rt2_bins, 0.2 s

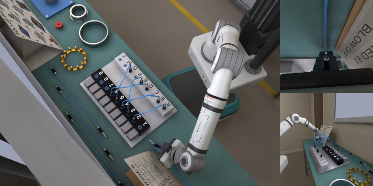R 557 365 29, 29 -54 -79, 88 47 0, 13. Base. Camera 740 547 1195, -16 -35 -92, -93 37 2

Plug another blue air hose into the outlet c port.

0 136 128 128 128 128 128 255 120 128 128
